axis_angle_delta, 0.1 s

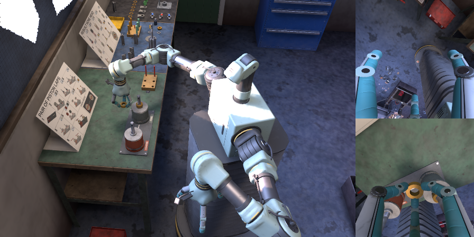R 478 -421 158, 0 1 -100, -97 -24 0, 31, tips 0 -24 146, 20 11 146, -20 12 146. L 305 367 385, 0 0 -100, 72 -70 0, 142, tips 0 82 147, 71 -41 147, -71 -41 147. Base. Camera 533 850 1390, -19 -65 -73, -97 25 2

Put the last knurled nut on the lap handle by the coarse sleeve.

right position: -0.3 7.7 3.1; rotation: 0.00 -0.02 1.00 25.9; gripper: 1.6; thumb: 0.0 2.0 -0.9; index: -2.5 -1.4 -1.5; middle: 2.4 -1.5 -1.5
left position: 0.0 0.0 0.0
base: 0.0 0.0 0.0
